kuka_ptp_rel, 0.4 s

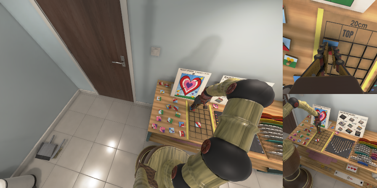R joints 11 28 32 84 0 36 -33, 621 -118 41, 0 0 -100, 36 -93 0, 9. Torso joints 254. Base. Camera 46 216 902, 52 21 -83, 36 -93 0

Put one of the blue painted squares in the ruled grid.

PTP_REL {A1 0.01, A2 0.20, A3 0.12, A4 -0.06, A5 0.00, A6 -0.26, A7 -0.01}
GRIP(0.0)
